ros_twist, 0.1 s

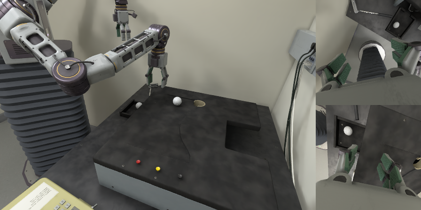R 579 -412 979, -1 1 -100, 71 -71 -1, 66. L 503 -72 1134, 0 0 -100, 0 -100 0, 112. Camera 256 -1142 1328, 35 78 -52, 92 -40 3

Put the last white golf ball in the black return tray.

right_twist: {linear: {x: 0.110, y: -0.208, z: -0.013}, angular: {x: 0.00, y: 0.00, z: 0.00}}
right_gripper: {position: 0.066}
left_twist: {linear: {x: 0.000, y: 0.000, z: 0.000}, angular: {x: 0.00, y: 0.00, z: 0.00}}
left_gripper: {position: 0.112}
